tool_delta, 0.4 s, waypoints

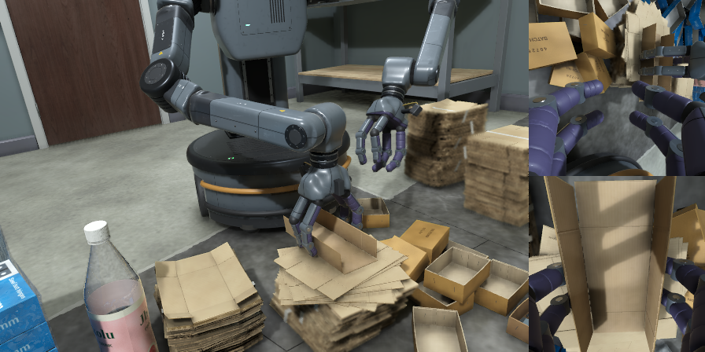R 101 459 787, 0 100 0, 88 0 48, 92, tips 22 -55 176, 22 56 176, -22 56 176, -22 -55 176. L 262 353 967, -35 77 -53, -70 -59 -40, 35, tips 22 27 175, 22 -27 176, -22 -27 176, -22 27 176. Camera 636, -3 35 94, 100 9 0

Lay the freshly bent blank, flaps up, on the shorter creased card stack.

R500500457500500500498t500501499i500498500m500498500 L500500500500500500501t500499500i500500500m500500500r500500500
